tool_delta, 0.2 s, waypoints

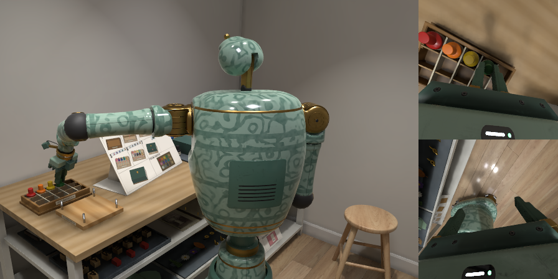R 309 882 1589, 0 100 0, 99 0 13, 110. L -602 673 1422, -31 94 14, 40 -1 92, 17. Base. Camera 1573, 1 32 95, 100 -2 0

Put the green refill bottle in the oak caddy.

R500500500500500500500 L499500501501500500510 B500500500
